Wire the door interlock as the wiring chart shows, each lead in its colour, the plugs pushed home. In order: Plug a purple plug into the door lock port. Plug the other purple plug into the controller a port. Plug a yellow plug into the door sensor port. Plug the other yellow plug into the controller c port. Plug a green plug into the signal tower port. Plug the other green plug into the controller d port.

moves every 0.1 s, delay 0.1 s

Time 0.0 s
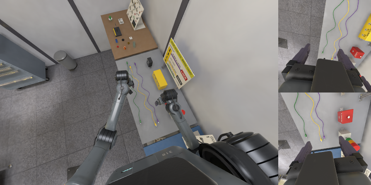C571 R545690293500600500595500533094e580645210 L473679320500600500594500533094e455637233

hold
R499500500
R497500500
R492500501501501500500
R487500501501503500500
R482499501501504500500e500502507
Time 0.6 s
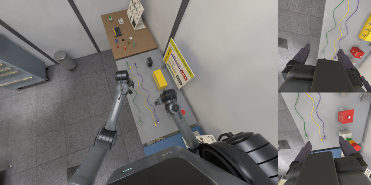C571 R544690293500600501595500532094e580645211 L473679320500600500594500533094e455637233

R477499501502504500500e499502508
R472499500503505500500e501502511
R470500498503506500500e503502513
R468500495503507501500e502502514
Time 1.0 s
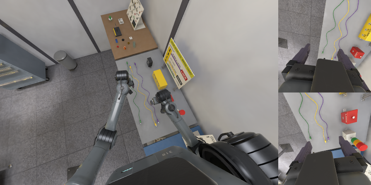C571 R534689294500600504597499526094e581646215 L473679320500600500594500533094e455637233

R467500492503507501500e502502514
R466501490503508501500e502501516
R467503487503509501500e503501517
R469504484503509501500e503500516
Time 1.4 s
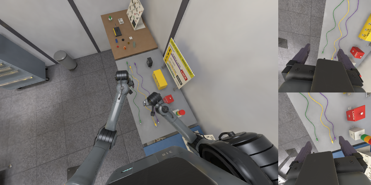C571 R519689291501600508599498515094e583646223 L473679320500600500594500533094e455637233

R472506480504509501500e504500516
R475507478504509501500e504499516
R480509476503509501500e504499516
R484510476503509501500e504499515
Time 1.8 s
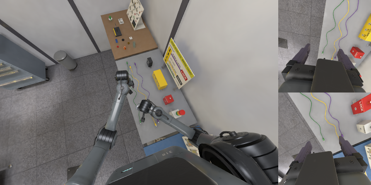C571 R507692282502599514600498501094e585646231 L473679320500600500594500533094e455637233

R489512475502509501500e505499514
R494512476502508501500e505498513
R498512477502508500500e505497512
R500512479502507500500e504497511
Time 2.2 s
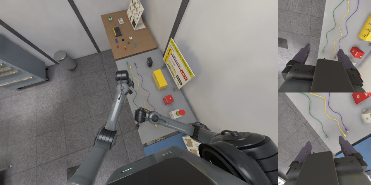C571 R501697272503598518599499487094e587645238 L473679320500600500594500533094e455637233

R502512481502506500500e504498509
R504511483501506500500e504498507
R505509486501505500500e504498506
R505507489501504500500e503498505
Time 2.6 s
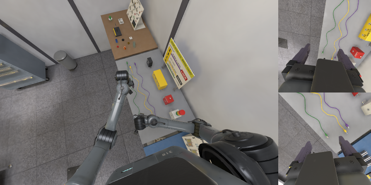C571 R502702263505598521597500477094e589644243 L473679320500600500594500533094e455637233

R504505493e502499503
R501503496500502500500
hold
hold
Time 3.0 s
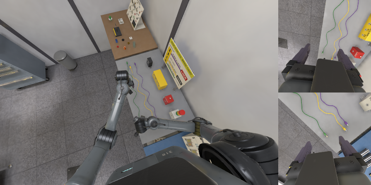C571 R504705260506597522596500473094e590644245 L473679320500600500594500533094e455637233

hold
L496503491501496501460
L491506480503492501460
R500500499 L486510469503491501460
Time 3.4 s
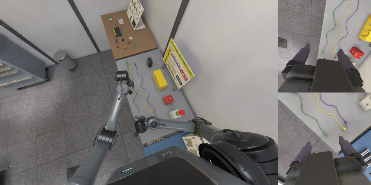C571 R504705260506597522596500473094e590644245 L472679318499600500594500535094e454638231

L483511463503491501500
L480513456503492501460
L477515452502492502464
L477516450502491502500
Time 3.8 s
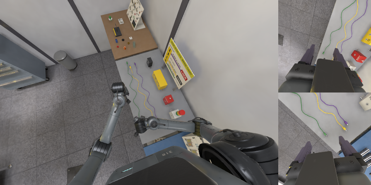C571 R504705260506597522596500473094e590644245 L465684302498600506588499547057e445645214

L477516451503491502500
L477516450502491502500
L477515450502491502500
L477515450502491502500
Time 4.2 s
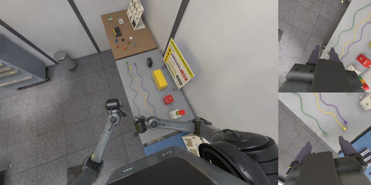C571 R504705259506597521596500473094e590644245 L455691280494599509581500559036e434647191

L477515450502491502500
L476516450502491502500
L476516450502491503500
L477515450502491503500
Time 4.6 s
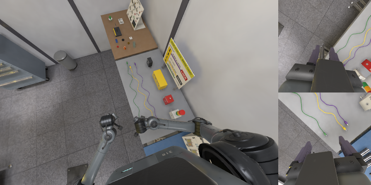C571 R504705259506597521596500473094e590644245 L444697258490599511572500570036e428642167

L477514452502492503500
L482512460502491503500
L487509472502492503500
L492505487502495502500
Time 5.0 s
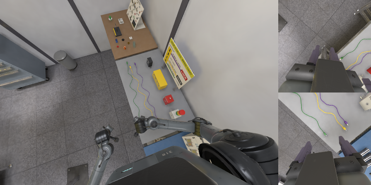C571 R504705259506597521596500473094e590644245 L435703238484598512562500579036e433634146

hold
L500500500
hold
hold
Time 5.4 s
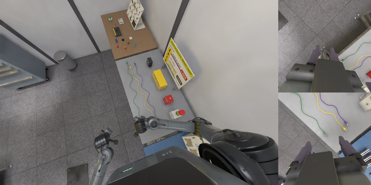C571 R504705259506597522596500473094e590644245 L433705235482597513558500581036e435632142

B501501496
B503501490
B505502482
B507504475
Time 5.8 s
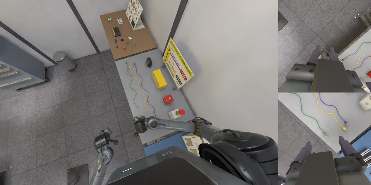C571 R504705259506597522596500473094e590644245 L433705234482597513558500581036e435632143

B508505467
B510505461
B512506455
B514507449
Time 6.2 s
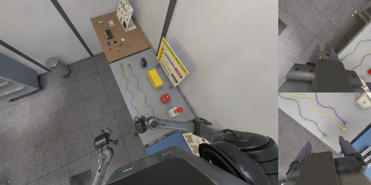C571 R504705259506597522596500473094e590644245 L433705234482597513558500581036e435632143

B515508442
B517508437
B518508433
B519509429
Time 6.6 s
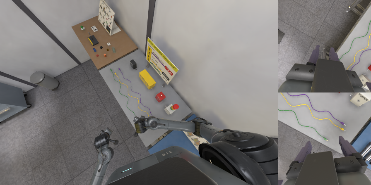C571 R504705259506597521596500473094e590644245 L433705234482597513558500581036e435632143

B520510425
B521510423
B522510421
B522510418
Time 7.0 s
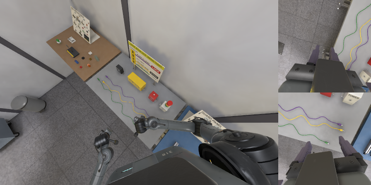C571 R504705259506597521596500473094e590644245 L433705234482597513558500581036e435632143

B522510417
B522510417
B523510417
B522510419
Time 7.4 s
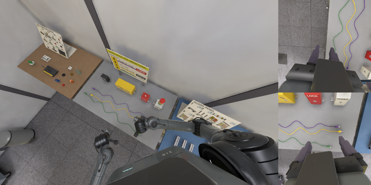C571 R504705259506597521596500473094e590644245 L433705234482597513558500581036e435632143

B522510420
B521510423
B520510426
B519509429
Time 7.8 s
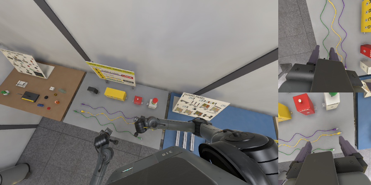C571 R504705259506597521596500473094e590644245 L433705234482597513558500581036e435632143

B518508433
B516508438
B515507444
B514507449
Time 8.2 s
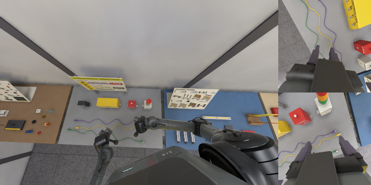C571 R504705260506597522596500473094e590644245 L433705235482597513558500581036e435632143

B512506455
B510505462
B508504469
B506503476
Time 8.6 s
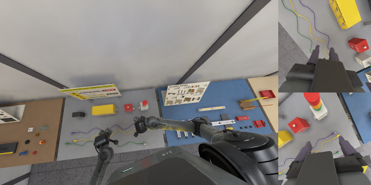C571 R504705259506597521596500473094e590644245 L433705234482597513558500581036e435632143

B504503483
B503502490
hold
hold
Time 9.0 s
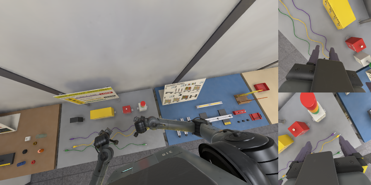C571 R504705259506597522596500473094e590644245 L433705234482597513558500581036e435632143

hold
hold
hold
R500501500 L500501500
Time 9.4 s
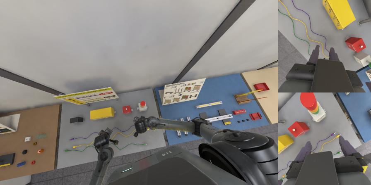C571 R504705259506597522596500473094e590644245 L433705234482597513558500581036e435632143

R500505500e500505500 L500505500e500505500
R500512500e500513500 L500512500e499513500
R500519500e500519500 L500519500e499519500
R500524500e500520501 L500524500e504521500
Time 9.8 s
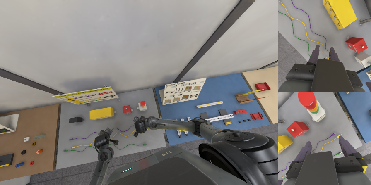C571 R504705259506597522596500473094e590643245 L433705234482597513558500581036e435631142

R500525500e500520502 L500525500e507521499
R501522500e500520501 L501522500e504521499
R500521500e500520500 L500521500e502521500
R500521500e500520500 L499520500e501520500
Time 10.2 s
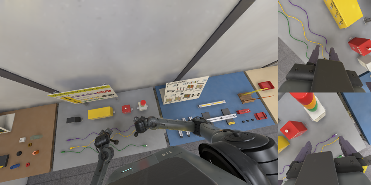C571 R504706260506597522596500473094e590643246 L433706234482597513558500581036e437631142

R500520500e500520500 L499520500e500520500
R500519500e500520499 L500519500e498520500
R500519500e500520500 L500519500e499520500
R500519500e500520500 L500519500e499520500
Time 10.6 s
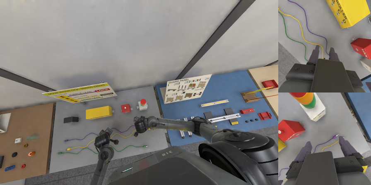C571 R504706260506597522596500473094e590643246 L433706235482597513558500581036e437632142

R500519500e500520500 L500520500e499520500
R500518499e500520499 L500518500e497520500
R500514499e500521497 L500514500e491519501
R500507500e500513497 L500507500e493511500
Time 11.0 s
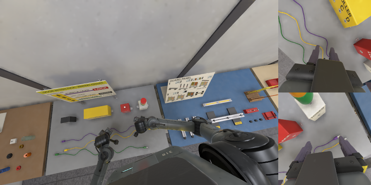C571 R504706259506597522596500473094e590643246 L433706234482597513558500581036e437631142

Le498503500
hold
hold
hold
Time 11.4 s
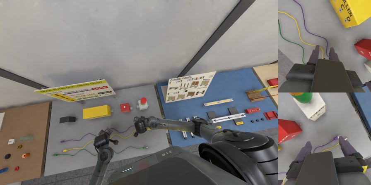C571 R504704259506597522596500473094e590644245 L433704235482597513558500581036e435632143

R504507497500504500460
R508513494500509500460
R509515493500515500460
R509514493500521500500
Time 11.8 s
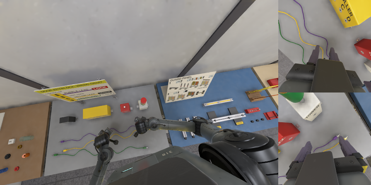C571 R506708258508597521593500464087e591643246 L433705235482597513558500581036e435632143

R509514493500524500460
R509514492500524500470
R509514492500524500500
R509514493500524500500
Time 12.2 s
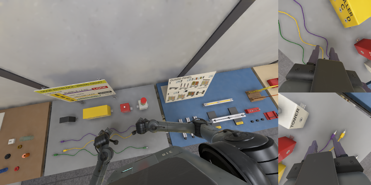C571 R510714255515597516574500433046e591644244 L433705234482597513558500581036e435632143

R508514493500523500500
R508514493500523500500
R509514493500524500500
R509514493501523500500
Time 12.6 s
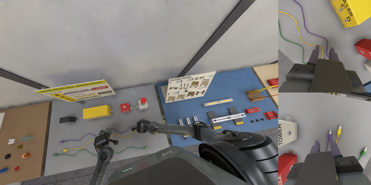C571 R514720251520597510546499411036e590645239 L433705235482597513558500581036e435632143

R509514492501519500500
R508514493500515500500
R506511495500509500500
R504506497500505501500
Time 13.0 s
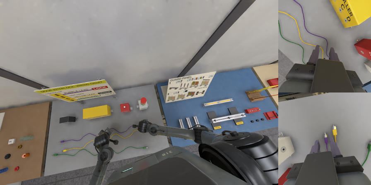C571 R517727248522597504520499402036e590645234 L433705234482597513558500581036e435632143

R502503499
R501501499
hold
hold
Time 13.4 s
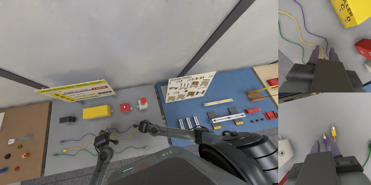C571 R518728248522598504517500402036e591645233 L433705234482597513558500581036e435632143

R497508499500500500492
R494516499
R494520499
R497519499e488503495
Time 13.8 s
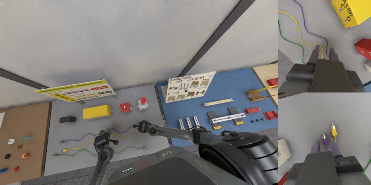C571 R517732248522598504517500402036e589645233 L433705234482597513558500581036e435632143

R500514500e491502495
R500508499e495501498
R500504501501500500500e498501500
R500502500501500500472e499501500
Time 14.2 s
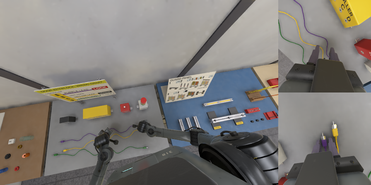C571 R516737247522598504517500402027e585646231 L433705235482597513558500581036e435632143

R500502500500500500500e499500500
hold
hold
hold
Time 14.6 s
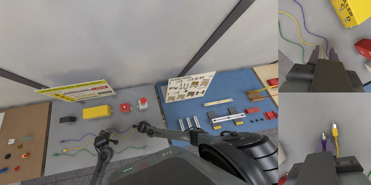C571 R516737247522598504518500402014e585646231 L433705234482597513558500581036e435632143

hold
R498492502500497500500 L490501498500496500500
R494481503500493500500 L478502496500492500500
R486473504500487500500 L467504494500491500500
R478471505500480500500 L458505492500491500500
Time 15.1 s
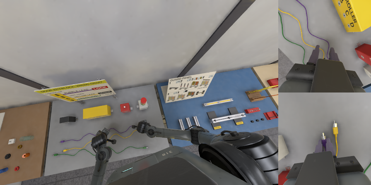C571 R514732248521598506525500403014e586646233 L427705234481597512552500585036e442633141

R470476507500473499500 L451505490500491500500
R466483508500469499500 L446506488500491501500
R462488509500467500500 L444507488500490501500
R461493509499466500500 L445507488500490501500
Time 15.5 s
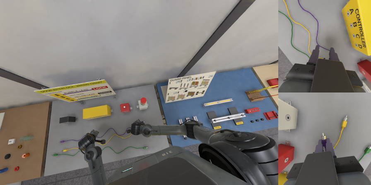C571 R501722251518597514563500422014e580647243 L405708229480597509540500592036e467636150

R461496509499467501500 L446506489500491500500
R461497508500467501500 L445506488500491500500
R461498510500467500500 L445506488500490501500
R462500513499468500500 L444506489500490501500
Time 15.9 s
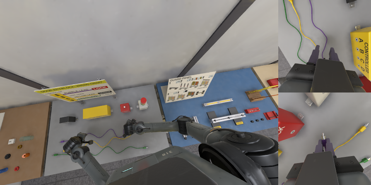C571 R484721255508597521593500463014e569647248 L382712224479598506526499597036e469644170

R465505516499471501500 L444505489499491501500
R470510519500474501500 L445505489499491500500
R480513518500479500500e482495516 L445506488500490500500
R489512515500485500500 L445507489500490501500
